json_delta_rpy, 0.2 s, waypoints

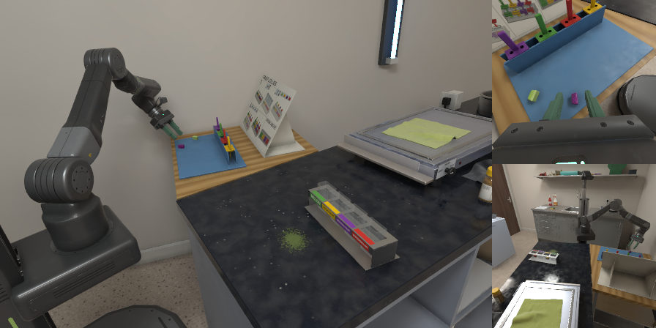R 587 384 874, 33 -57 -75, -86 -51 0, 42. Base. Camera 4 -862 1366, 55 70 -45, 76 -64 -8

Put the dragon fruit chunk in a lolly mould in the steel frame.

{"arm": {"position": {"x": 5.5, "y": -10.0, "z": -43.0}, "rotation": {"roll": -0.3, "pitch": 0.0, "yaw": -1.6}, "grip": 0.17}, "base": {"forward": 0.1, "left": 0.1, "turn_left": 0.0}}
